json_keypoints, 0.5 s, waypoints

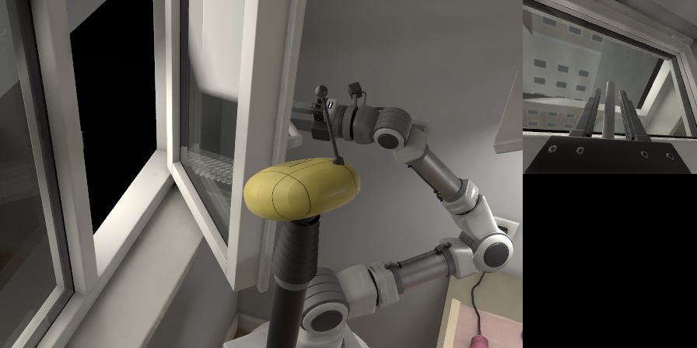R 294 -2 1515, 72 67 -18, 0 -26 -96, 34. Camera -684 562 2377, 64 -37 -67, -43 -90 8
{"arm": {"points": [208.3, -83.1, 1537.0, 294.2, 4.8, 1541.0, 294.3, -9.4, 1489.2]}}

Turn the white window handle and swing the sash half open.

{"arm": {"points": [213.0, -96.7, 1537.2, 299.7, -3.4, 1563.4, 299.5, -29.9, 1466.9]}}
